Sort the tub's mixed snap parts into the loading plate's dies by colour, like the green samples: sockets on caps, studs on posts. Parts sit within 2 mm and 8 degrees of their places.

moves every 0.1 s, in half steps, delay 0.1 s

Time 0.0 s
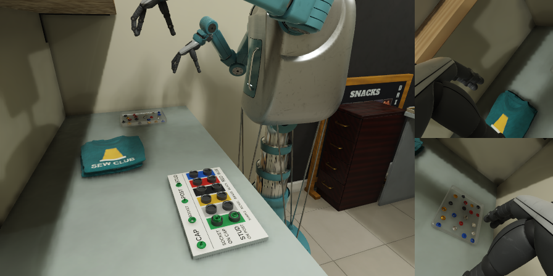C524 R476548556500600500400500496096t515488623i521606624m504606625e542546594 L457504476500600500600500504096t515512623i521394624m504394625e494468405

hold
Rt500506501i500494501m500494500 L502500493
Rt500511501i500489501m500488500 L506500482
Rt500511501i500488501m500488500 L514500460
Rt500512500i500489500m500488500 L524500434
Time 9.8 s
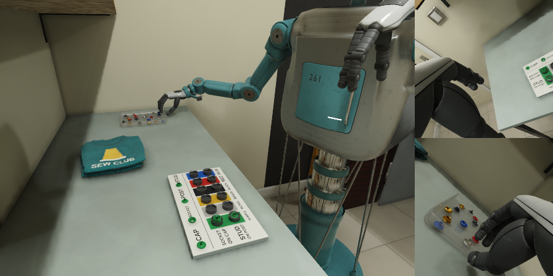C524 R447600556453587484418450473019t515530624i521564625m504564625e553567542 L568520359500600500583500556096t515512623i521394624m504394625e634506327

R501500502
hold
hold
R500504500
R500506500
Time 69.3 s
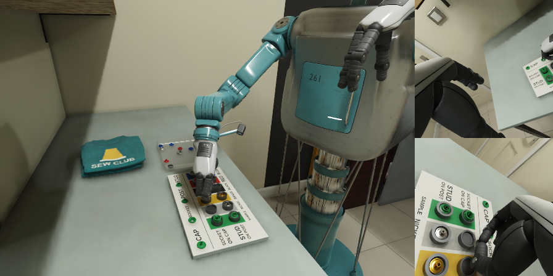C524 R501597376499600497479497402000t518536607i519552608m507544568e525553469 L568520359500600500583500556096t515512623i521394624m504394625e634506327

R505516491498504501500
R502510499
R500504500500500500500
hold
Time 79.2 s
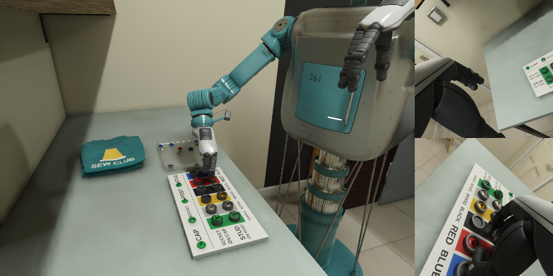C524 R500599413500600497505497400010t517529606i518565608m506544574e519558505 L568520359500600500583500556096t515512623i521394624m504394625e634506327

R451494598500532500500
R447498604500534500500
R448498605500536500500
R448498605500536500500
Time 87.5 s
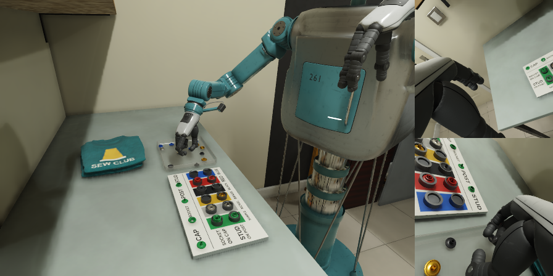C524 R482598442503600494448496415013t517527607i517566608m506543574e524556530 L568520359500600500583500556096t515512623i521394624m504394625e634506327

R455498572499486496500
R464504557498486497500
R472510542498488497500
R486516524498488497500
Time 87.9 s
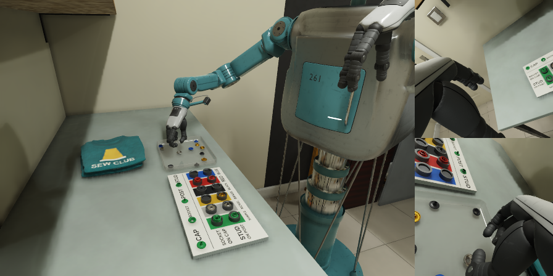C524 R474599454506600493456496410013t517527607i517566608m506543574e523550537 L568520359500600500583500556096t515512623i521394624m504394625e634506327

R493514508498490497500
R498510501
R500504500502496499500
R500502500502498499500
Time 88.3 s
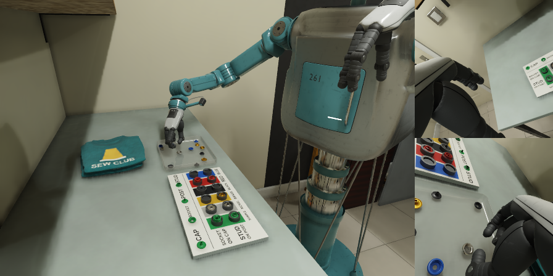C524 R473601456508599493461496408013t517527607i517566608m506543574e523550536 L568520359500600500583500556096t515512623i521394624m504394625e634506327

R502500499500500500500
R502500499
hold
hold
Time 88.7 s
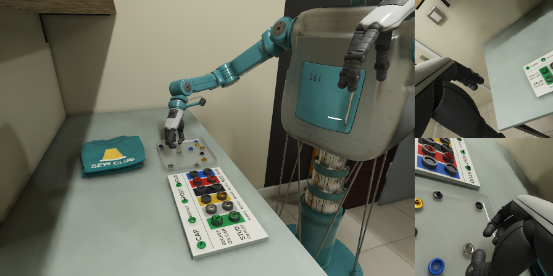C524 R473601455508599493461496408013t517527607i517566608m506543574e523550536 L568520359500600500583500556096t515512623i521394624m504394625e634506327

R504508499
R506518498
R507528497
R506532498
R504526499
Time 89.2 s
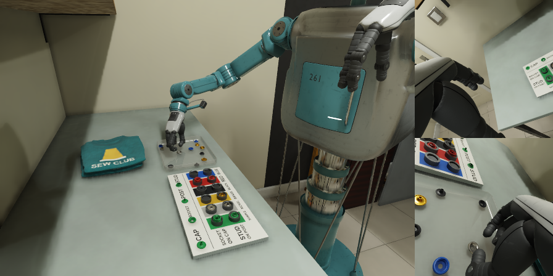C524 R474605455508599493461496408013t517527607i517566608m506543574e524552536 L568520359500600500583500556096t515512623i521394624m504394625e634506327

R500516500
R500508500
hold
hold
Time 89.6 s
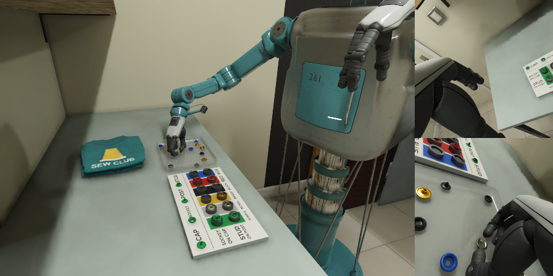C524 R474608455508599493461496408013t517527606i517566608m506543574e524553535 L568520359500600500583500556096t515512623i521394624m504394625e634506327

Rt501504500i501495500
hold
Ri501494500
Rt500503500i500494500
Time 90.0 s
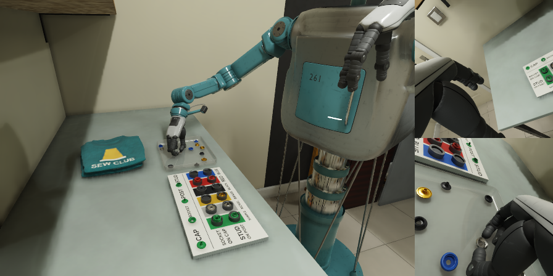C524 R475608455508599493461496408008t518530606i518561608m506543574e524553535 L568520359500600500583500556096t515512623i521394624m504394625e634506327

Rt500503500i500494500
Rt500499500i500499499
Rt500501499i500498498m500500498
Rm500500497
R500494500t500502499i500497499m500500497
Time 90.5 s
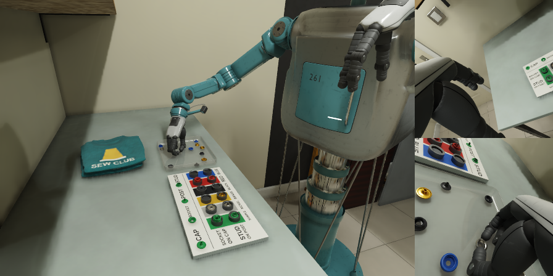C524 R475608455508599493461496408006t517530606i518559608m506544572e524553535 L568520359500600500583500556096t515512623i521394624m504394625e634506327

R500482500m500500497
R503466485m500500497
R513454459
R525458429499500498500
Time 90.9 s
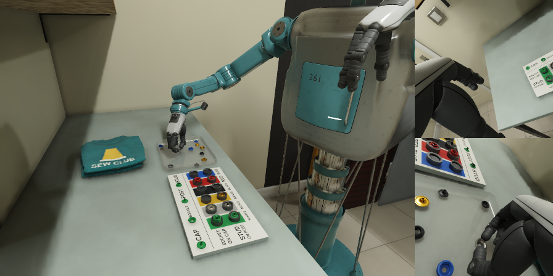C524 R476602451508599493461496408005t518531606i518558608m506544569e523552534 L568520359500600500583500556096t515512623i521394624m504394625e634506327

R532478405
R536494392500500497500
R538498390
R538498390499500498500
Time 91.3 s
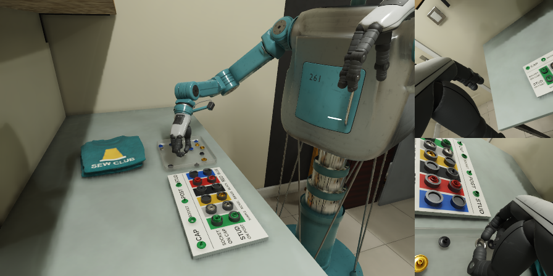C524 R483599430509599493461497408005t518531606i518558608m506544569e521557519 L568520359500600500583500556096t515512623i521394624m504394625e634506327

R538498390
R539498389499500498500
R538498390
R538498390499500498500
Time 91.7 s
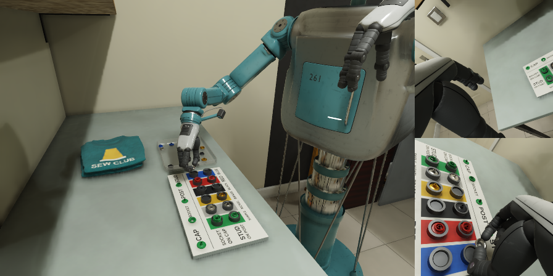C524 R491598407511599492461497408005t518531606i518558608m506544569e521560499 L568520359500600500583500556096t515512623i521394624m504394625e634506327

R538498390
R536498394499500498500
R534498401
R529502415
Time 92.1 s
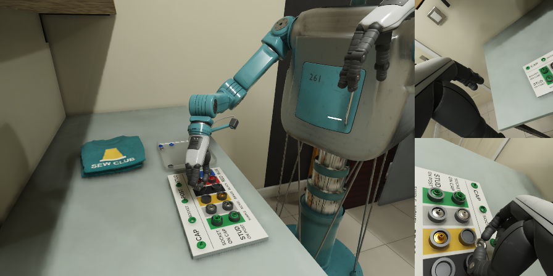C524 R499598385512599492461497408005t518531606i518558608m506544569e524558479 L568520359500600500583500556096t515512623i521394624m504394625e634506327

R523506433497500500500
R515514455
R507518477
R502514493
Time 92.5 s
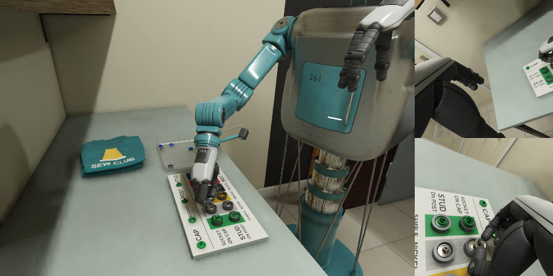C524 R502600374512599491461497408005t518531606i518558608m506544569e527556469 L568520359500600500583500556096t515512623i521394624m504394625e634506327

R500506500
hold
hold
R498504501
R498508501
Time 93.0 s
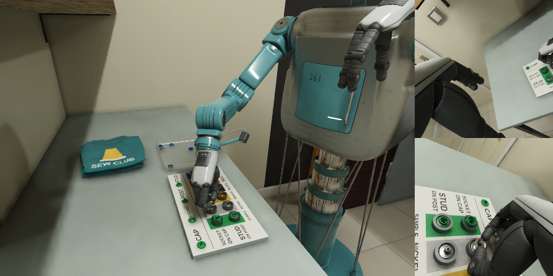C524 R502601374512599491461496408005t518531606i518558608m506544569e528556469 L568520359500600500583500556096t515512623i521394624m504394625e634506327

R500510500
R502508499
hold
hold
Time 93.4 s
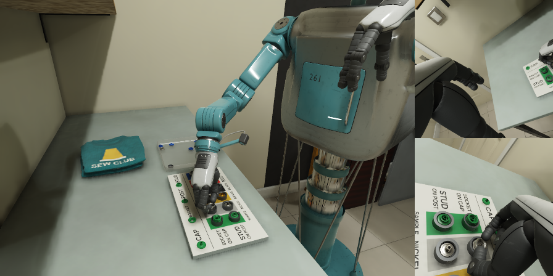C524 R502603374512599491461496408005t518531606i518558608m506544569e528556469 L568520359500600500583500556096t515512623i521394624m504394625e634506327

hold
Ri500499499
Rt500499500i500499500
Ri500501500
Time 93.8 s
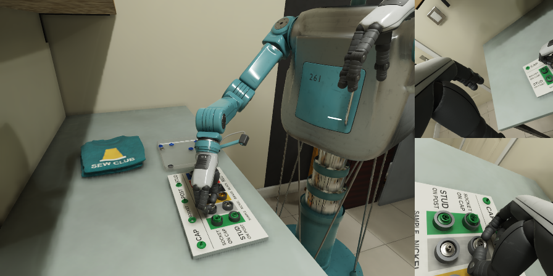C524 R502603374512599491461496408005t518531606i518558608m506544569e528556469 L568520359500600500583500556096t515512623i521394624m504394625e634506327

Rt500498500i500502500
Rt500497500i500503500
Rt499496500i499506500m500500501
Rt500498500i499506499m500500503
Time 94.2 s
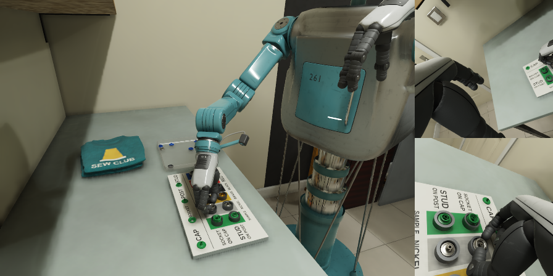C524 R502603374512599491461496408009t517528606i518561608m506544569e528556469 L568520359500600500583500556096t515512623i521394624m504394625e634506327

Rt500501500m500500504
R500494503i500502500m500500504
R498484507500502500500t500501500
R490480526500506500500
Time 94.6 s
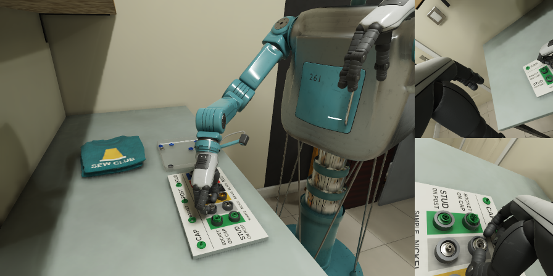C524 R502602375512599491461496408012t517528606i517566608m506543573e528556470 L568520359500600500583500556096t515512623i521394624m504394625e634506327

R481482553503510500500m500500501
R471488579503514500500
R464494596501516502500
R462498602502518503500
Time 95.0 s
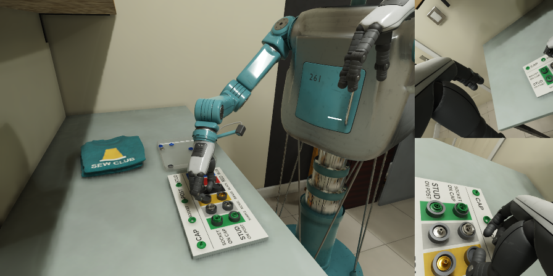C524 R498599387511599491453497412012t517528606i518566608m506543574e525561484 L568520359500600500583500556096t515512623i521394624m504394625e634506327

R462498602504520502500e487510590
R462498602504520502500
R462498602504520502500
R462498602504520502500
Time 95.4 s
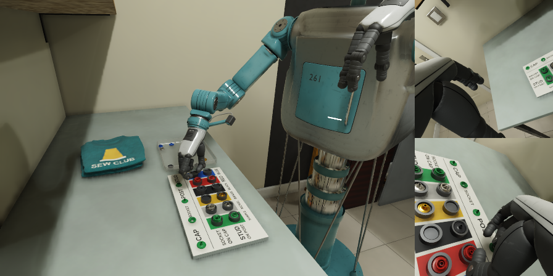C524 R489598409508599492441498419012t517528606i518566608m506543574e523562503 L568520359500600500583500556096t515512623i521394624m504394625e634506327

R463498604504520502500
R463500604504522502500
R462500602504522505500
R462498602504522505500
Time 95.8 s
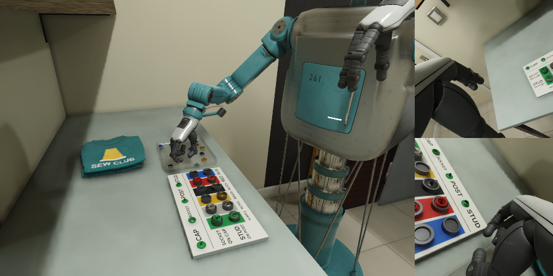C524 R481598431504600493429498429012t517528606i518566608m506543574e525561520 L568520359500600500583500556096t515512623i521394624m504394625e634506327

R462498602504522502500
R460498604504522502500
R460500604504520502500
R463498598502520503500
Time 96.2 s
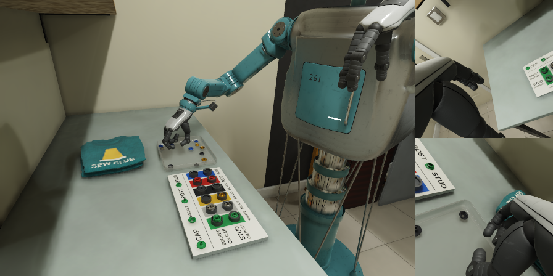C524 R473597452501600495419498441012t517528606i518566608m506543574e527556535 L568520359500600500583500556096t515512623i521394624m504394625e634506327

R467498590502520503500
R473502575504520502500
R479510560504518502500
R486516540502516503500
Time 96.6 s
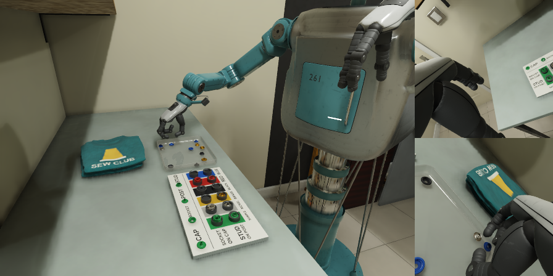C524 R466597470499600497412497453012t517528606i518566608m506543574e530551544 L568520359500600500583500556096t515512623i521394624m504394625e634506327

R492516519502516503500
R498512504504512502500
R500506500503506500500
R500502500
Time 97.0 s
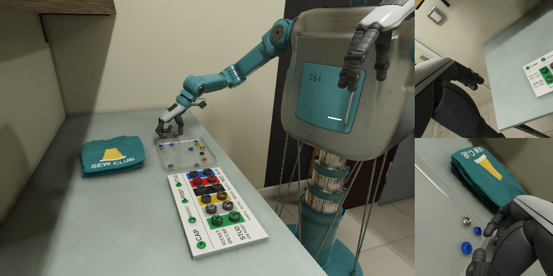C524 R465600474497600499408497462012t517528606i518566608m506543574e531553544 L568520359500600500583500556096t515512623i521394624m504394625e634506327

hold
hold
R501508494t500505500i500495500
R501514492
R501522492i500495500
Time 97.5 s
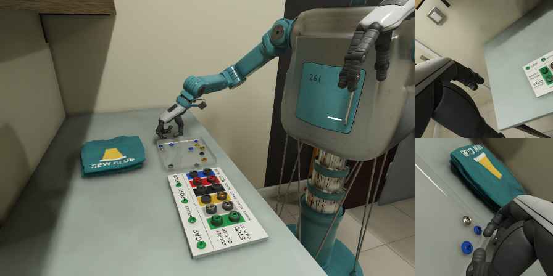C524 R465601474497600499408497462008t517530606i518564608m506543574e532554543 L568520359500600500583500556096t515512623i521394624m504394625e634506327

R501526494t500501500i500499499
R502524496t500499500i500498499m500500499
R502514499i500499500m500501500
R500506500i500499500m500501500
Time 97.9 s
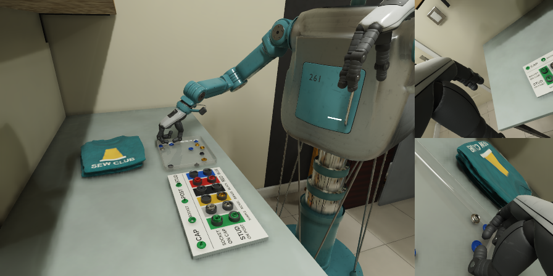C524 R465606472497600499408497462005t517532606i518561607m506543574e532556541 L568520359500600500583500556096t515512623i521394624m504394625e634506327

Rt500501499i500498499m500500498
Rt501500500i500499500m500500501
Rt500502500i500498500m500500499
Rt500502501i500498501m500500501
Rt500504500i501495500
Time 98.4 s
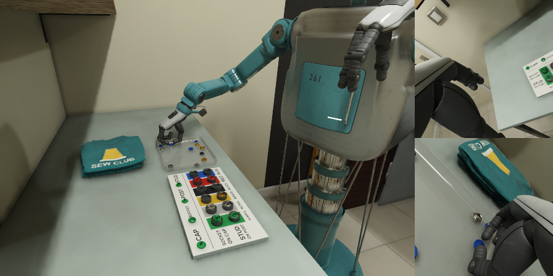C524 R465606472497600499408497462003t518533606i518559608m506544573e533556541 L568520359500600500583500556096t515512623i521394624m504394625e634506327

Rt500504500i501495500
Ri501495500
Rt500502500i500495500
Rt500502500
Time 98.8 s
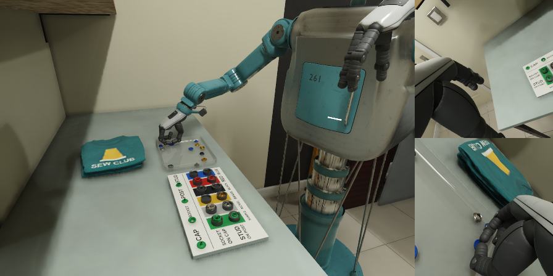C524 R465606472497600499408497462000t518537606i519553608m506544574e533556541 L568520359500600500583500556096t515512623i521394624m504394625e634506327

R500498500t500499500i500499500
R500490500t500500499i500498498m500500499
R500478497m500500497
R508462481500496500500t500502499i500497499e487488500
